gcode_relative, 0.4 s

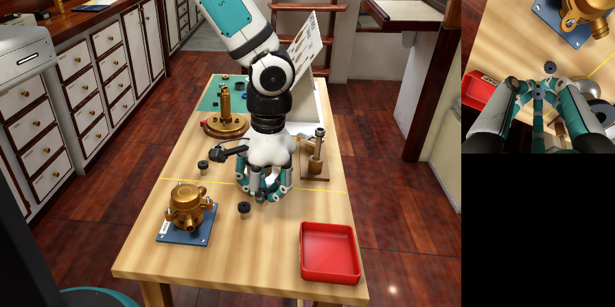R 617 139 80, -1 0 -100, 24 97 0, 21, tips 0 -19 147, 18 -6 147, 11 15 146, -11 15 146, -17 -6 146. Base. Camera 685 -391 529, -20 80 -56, 97 23 -2

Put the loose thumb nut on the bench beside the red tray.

G91 G1 X24.7 Y1.2 Z-30.0 A-0.2 B-0.1 C-23.7 S6.4
